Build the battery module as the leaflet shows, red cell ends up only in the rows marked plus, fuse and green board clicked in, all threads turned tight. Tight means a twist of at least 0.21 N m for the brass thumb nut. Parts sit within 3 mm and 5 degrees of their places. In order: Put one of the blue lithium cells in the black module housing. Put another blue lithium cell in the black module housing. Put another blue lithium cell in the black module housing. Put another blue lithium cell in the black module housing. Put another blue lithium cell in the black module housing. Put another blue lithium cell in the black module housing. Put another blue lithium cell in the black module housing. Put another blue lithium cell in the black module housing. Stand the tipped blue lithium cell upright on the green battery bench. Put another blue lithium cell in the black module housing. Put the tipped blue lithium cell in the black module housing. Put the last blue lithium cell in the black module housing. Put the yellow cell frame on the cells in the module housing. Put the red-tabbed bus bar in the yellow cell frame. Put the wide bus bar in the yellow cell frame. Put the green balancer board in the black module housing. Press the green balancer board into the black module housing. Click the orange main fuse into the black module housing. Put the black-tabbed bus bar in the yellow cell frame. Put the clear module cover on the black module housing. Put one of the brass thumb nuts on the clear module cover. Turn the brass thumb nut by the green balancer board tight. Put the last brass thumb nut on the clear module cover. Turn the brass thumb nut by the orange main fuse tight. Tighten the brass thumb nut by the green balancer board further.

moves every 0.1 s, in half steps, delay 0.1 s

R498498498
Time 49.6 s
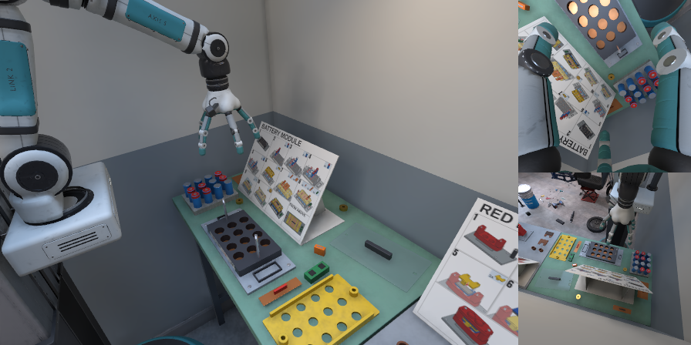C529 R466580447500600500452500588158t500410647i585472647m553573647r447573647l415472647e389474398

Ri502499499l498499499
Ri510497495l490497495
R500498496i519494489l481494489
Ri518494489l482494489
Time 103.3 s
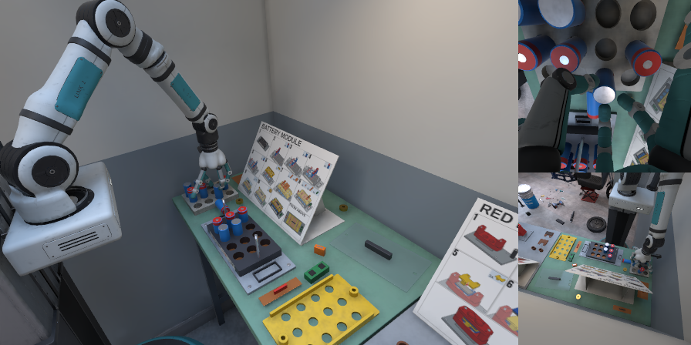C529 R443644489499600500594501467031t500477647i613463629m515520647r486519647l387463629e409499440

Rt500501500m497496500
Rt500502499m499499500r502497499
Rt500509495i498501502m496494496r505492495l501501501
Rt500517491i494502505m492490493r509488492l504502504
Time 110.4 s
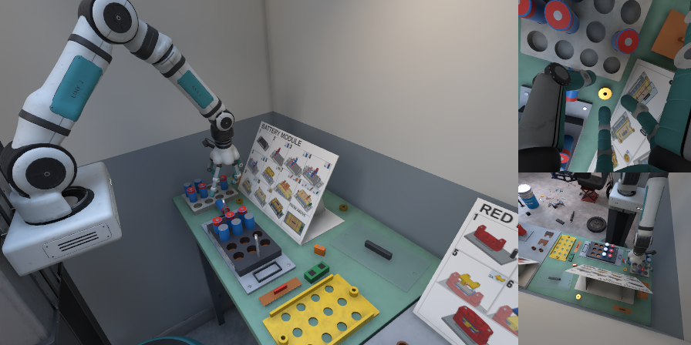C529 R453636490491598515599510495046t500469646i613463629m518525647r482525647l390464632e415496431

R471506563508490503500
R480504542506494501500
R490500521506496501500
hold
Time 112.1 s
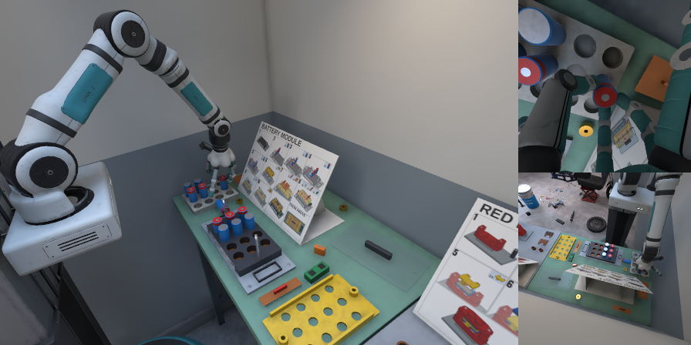C529 R447645505488597520599511502029t500477647i613463629m513518647r487518647l390464632e415504441

Rt500518490i494502505m491487491r510487491l505502504
R500496498i494502505m491488492l505501504
R500490498i494502505r509487492l503501502
R500476496i494502505l501500501
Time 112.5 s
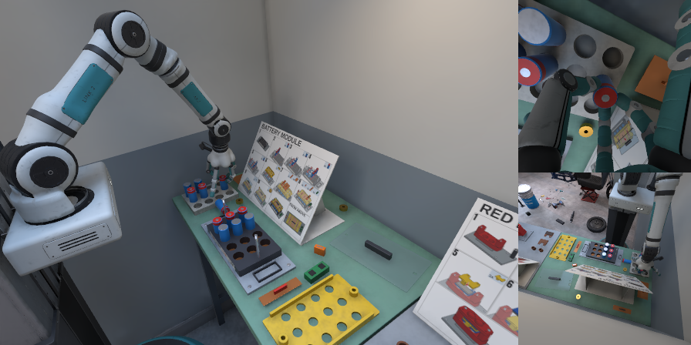C529 R447645505488597520599511502026t500479646i607465635m513517646r488517646l398467639e415504442

R501462494i494502504
R504452484i495502503l503501502
R509448469498500500500i496501502l502501501
R520448442498502500500i495502503
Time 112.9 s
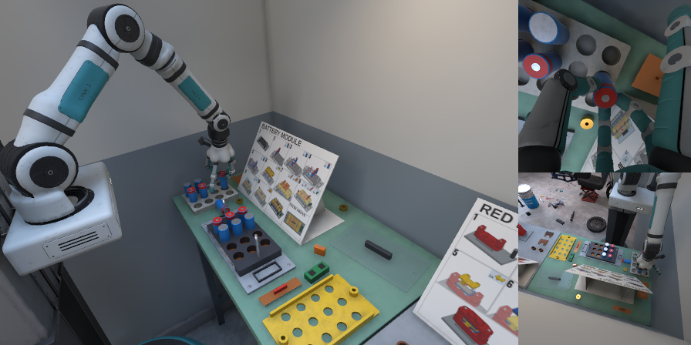C529 R447638503488597520599511502026t500479646i599468640m512517646r487517646l400467640e413500438

R529452417498504500500i494502503l502501501
R534458401500504500500i494502503l504501502
R537464395500504502500
R537470395498504502500i496501502l504501502
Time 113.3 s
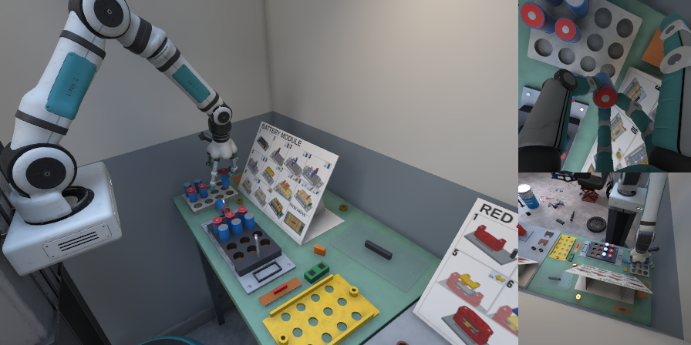C529 R453629488489597519599511500026t500479646i593470643m512517646r487517646l403469641e412491427

R537474395l504501502
R539480393
R541482394498498498500l504501502
R541484394
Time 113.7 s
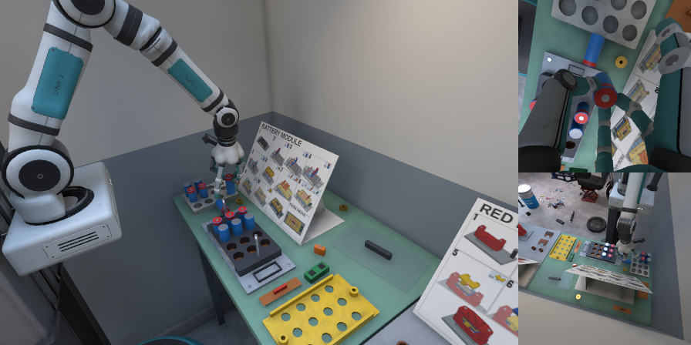C529 R461623465489597519599512498026t500479646i590471645m512517646r487517646l408470644e412486415

R541486394498496498500
R539492391
R539498393500496498500
R532508403
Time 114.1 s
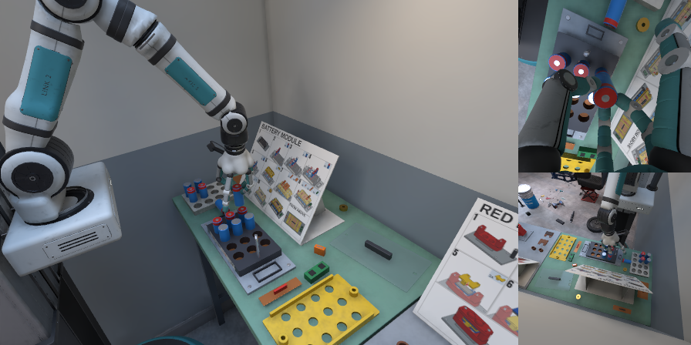C529 R471621440490598519599511500026t500479646i589471645m512517646r487517646l410471645e414484402

R523520416498498500500
R507540436498498500500
R493554453500498500500
R483554466
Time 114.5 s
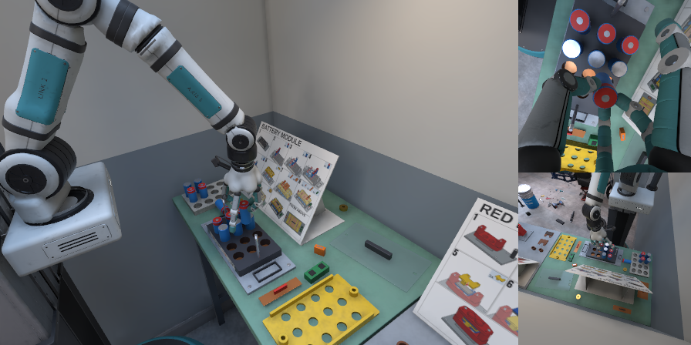C529 R474627423489598519599510502026t500479646i589471645m512517646r487517646l410471645e421486397

R482544478500500502500
R489524489
R496508496
hold
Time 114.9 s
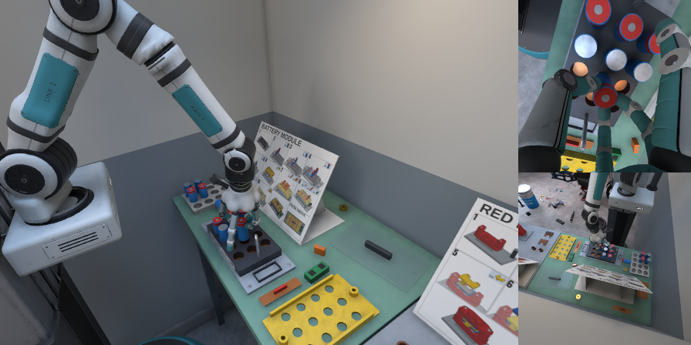C529 R472635420488597519599512502026t500479646i589471645m512517646r487517646l410471645e424489397

hold
hold
hold
R500502498
R500506498
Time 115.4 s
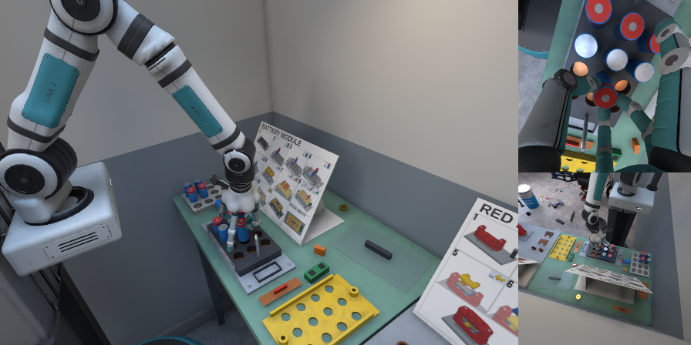C529 R472636420488597519599511502026t500479646i589471645m512517646r487517646l410471645e424489397

R500510498
R498508498
R498508498
R498510498
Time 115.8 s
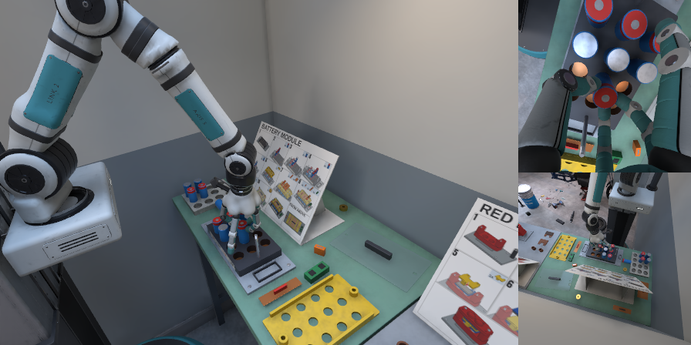C529 R472638419488597519599511502026t500479646i589471645m512517646r487517646l410471645e426490397

R498510500
R498510500
R498508498
R498508498m492487492r510488492
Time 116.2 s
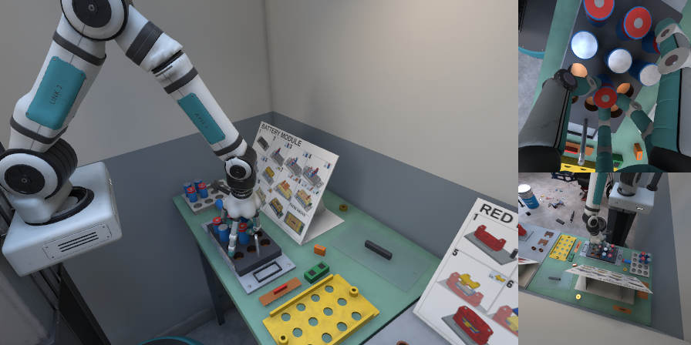C529 R472641419488597519599511502026t500479646i589471645m512517646r487517646l410471645e428492398

R498510498
R498510500
R500510500
R500506498
